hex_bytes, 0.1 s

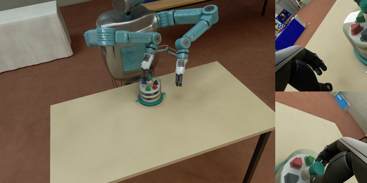R -17 780 1060, 0 100 0, -55 0 -83, 27, tips 14 24 124, 23 66 125, 6 66 124. L 159 830 1057, 0 100 0, 17 0 99, 29, tips 15 -24 124, 24 -69 125, 7 -69 125. Base. Camera 941, -7 64 77, 99 10 0

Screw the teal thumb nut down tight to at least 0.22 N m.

7FA7FB8048017FB941E1280C8197F3800800800800800800800800800800800800B0B800800800800800800800800800800800800
